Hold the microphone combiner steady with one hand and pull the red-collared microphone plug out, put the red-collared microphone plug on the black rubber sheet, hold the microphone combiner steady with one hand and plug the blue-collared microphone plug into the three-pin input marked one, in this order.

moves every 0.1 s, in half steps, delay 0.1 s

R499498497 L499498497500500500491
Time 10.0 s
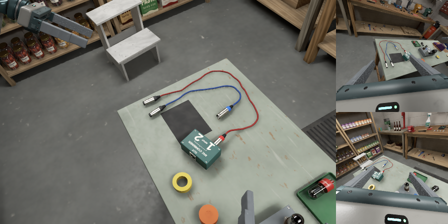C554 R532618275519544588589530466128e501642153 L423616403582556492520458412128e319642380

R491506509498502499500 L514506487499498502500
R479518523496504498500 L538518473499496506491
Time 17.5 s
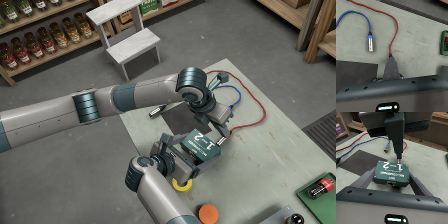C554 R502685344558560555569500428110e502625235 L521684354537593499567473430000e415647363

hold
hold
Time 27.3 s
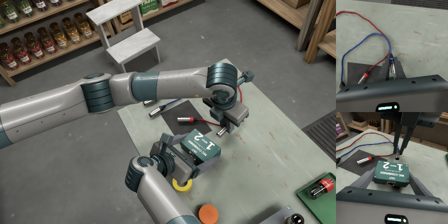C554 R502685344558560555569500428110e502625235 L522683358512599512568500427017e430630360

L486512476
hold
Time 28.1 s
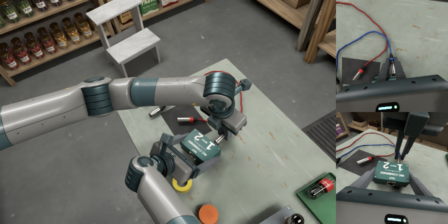C554 R502685344558560555569500428110e503625235 L520685354512599512569500428017e429633360

L485500485498500495500
L486498483
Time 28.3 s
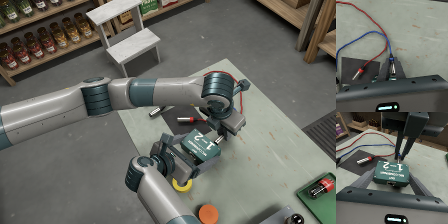C554 R502685344558560555569500428110e502625235 L520685353513598512569499428017e428634361

L486500483
L487498486
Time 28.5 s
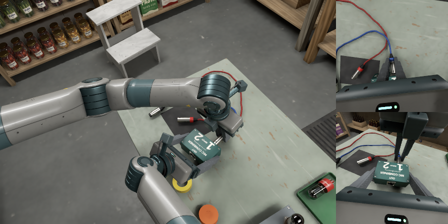C554 R502685344558560555569500428110e503625235 L519686352514598511569498428017e427635361

hold
L493500492
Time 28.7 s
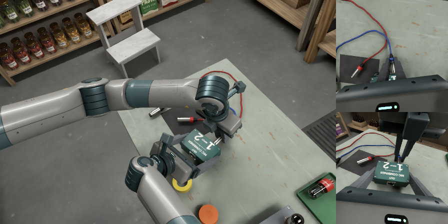C554 R502685344558560555569500428110e503625235 L518685351515598511569498428017e426635362

hold
hold
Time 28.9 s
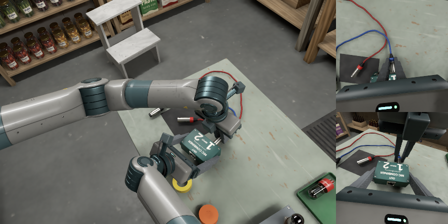C554 R502685344558560555569500427110e503625235 L518685351515598511569498428017e426635362

hold
hold
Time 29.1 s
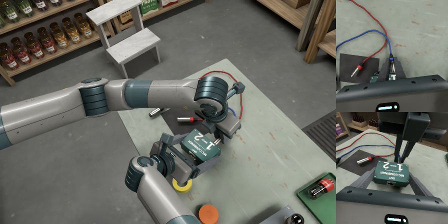C554 R502685344558560555569500427110e503625235 L517685351515598511569498428017e426635362

L488500489499500502500
L481500481
L476500478496500503500
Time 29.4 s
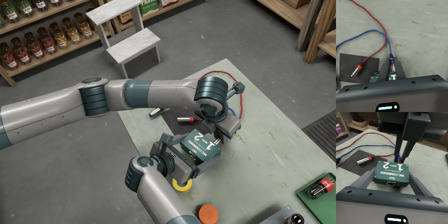C554 R501685344558560555569500427110e502625235 L517685351515598511569498428017e425636362

L475500475
L475500475
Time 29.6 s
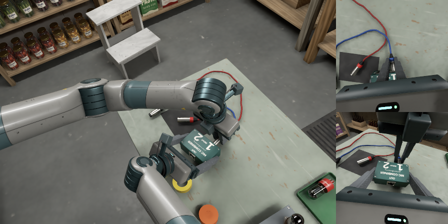C554 R501685343558560555568500427110e502625235 L516685350515598511570498428017e425636362

L478500477
hold
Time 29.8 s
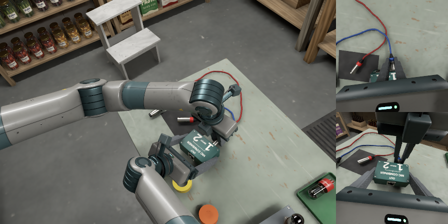C554 R500685343558560555568500427110e502625235 L515685349515598511569497428017e424637363

L485500481496500507500
hold
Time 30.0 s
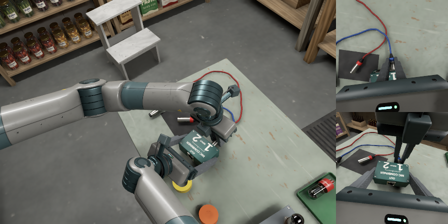C554 R500685343558560555568500427110e502625235 L514685349516598511569497428017e423637363

hold
hold
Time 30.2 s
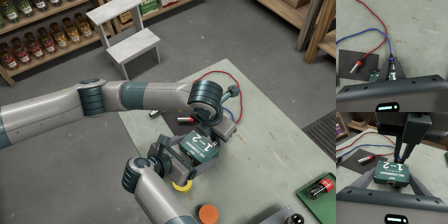C554 R500685343558560555568500427110e502625235 L514685348515598511569497428017e424637363

L496500491498500504500
L504500500499502502500
L512500507
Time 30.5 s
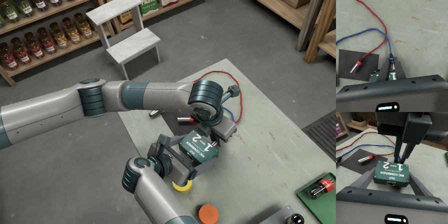C554 R500685343558560555568500427110e502625235 L514685348515598511569497428017e424637363

L515500510
L511500508500500500500
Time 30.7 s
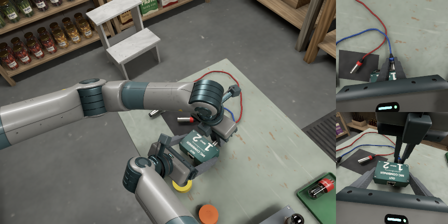C554 R501685343558560555569500427110e503625235 L515686349515598511569498428017e425636362

L508498507
hold
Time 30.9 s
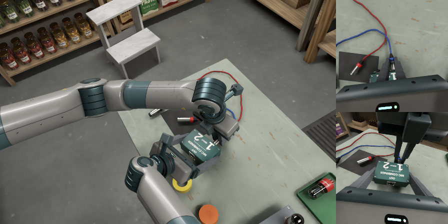C554 R501685344558560555569500428110e503625234 L516686350514599510569498427017e425636362

hold
hold
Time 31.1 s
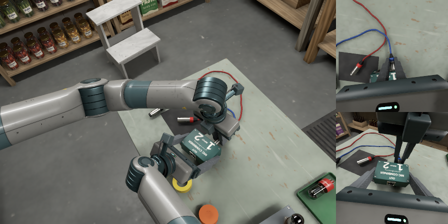C554 R502685344558560555569500428110e503625234 L516686350514599510569497428017e425636362

R497498496500502500518 L498498499503500499517
R496494495 L496494495
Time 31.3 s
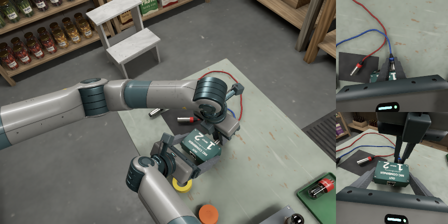C554 R502685344558560555569500428110e503625234 L516686350514599510569497428017e425636362

R487478486 L492474493
R476456478 L491446491501500498500
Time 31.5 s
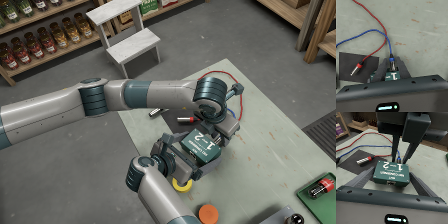C554 R502686344558560555569500428128e503625234 L516686350514598510569498428034e425636362

R464434465 L492418493
R458420459e516460491 L496400495e516440518
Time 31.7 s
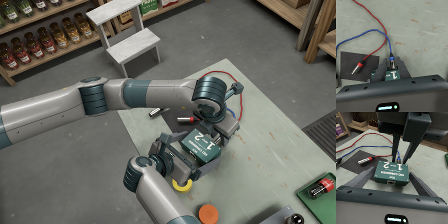C554 R500683343558560555569500427128e503624234 L516683349514598511569498428034e425635363

R457416458e517456493 L500398500e516426520
R458420459e514458496 L503404504e516414525
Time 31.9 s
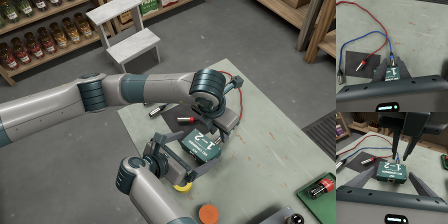C554 R497677339558560555569500427128e505621233 L515675349515598511569497428034e426631364

R463430464e511464497 L505416507e517422518
R469442469 L506428510e516430513
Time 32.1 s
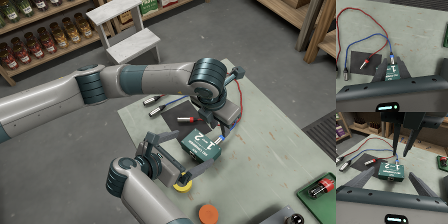C554 R494671336558560555569500427128e506618233 L516668349515598511569497427034e427625366

R479460480 L506450506e512450507
R489478487 Le508472502
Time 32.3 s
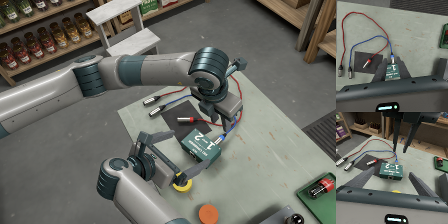C554 R491666334558560555569500428128e507615233 L516662350515598511569498428034e428619368

hold
hold
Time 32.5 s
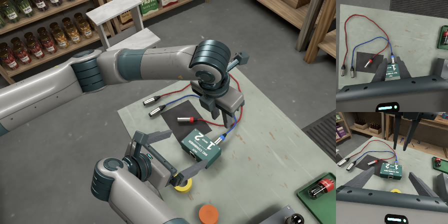C554 R490664333558560555569500427128e507614233 L517659351515598511569498428034e429615368

hold
hold
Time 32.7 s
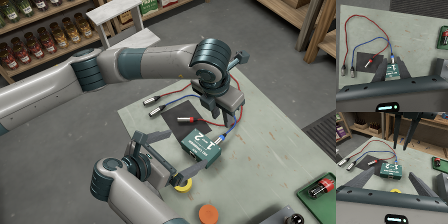C554 R490663332558560555569500427128e507614233 L517658351515598511569498428034e429615368

hold
hold
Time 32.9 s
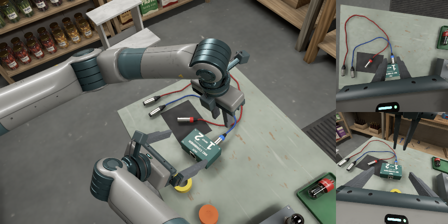C554 R490663332558560555569500427128e507614233 L517658351515598511569498428034e429615368

hold
hold
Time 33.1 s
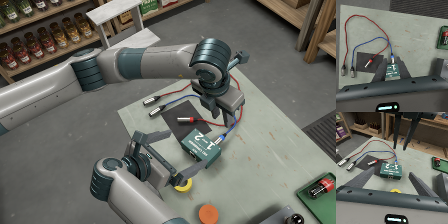C554 R490663332558560555569500427128e507614233 L517658351515598511569498428034e429615368

hold
hold
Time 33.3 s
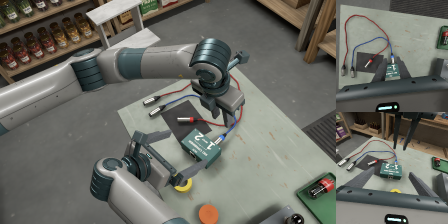C554 R490663332558560555569500427128e507614233 L517658351515598511569498428034e429615368

done
